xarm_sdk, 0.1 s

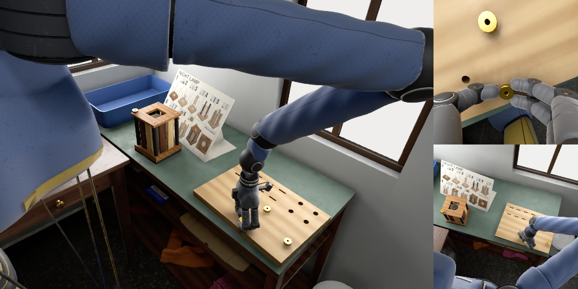R 516 -358 789, 0 1 -100, -67 -75 -1, 18, tips 0 -22 159, 15 17 160, -15 19 161. Camera -178 -670 1611, 70 44 -56, 56 -83 5
arm.set_servo_cartesian([516.1, -358.3, 789.5, -179.5, 0.4, -41.7])
arm.set_gripper_position(98)
arm.move_thumb(0.0, -22.2, 159.1)
arm.move_index(15.2, 16.6, 160.2)
arm.move_middle(-15.2, 19.0, 160.5)

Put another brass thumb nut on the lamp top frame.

arm.set_servo_cartesian([516.0, -358.1, 789.4, -179.5, 0.5, -41.7])
arm.set_gripper_position(12)
arm.move_thumb(0.0, -19.2, 157.0)
arm.move_index(15.2, 15.6, 159.2)
arm.move_middle(-15.2, 14.0, 158.5)
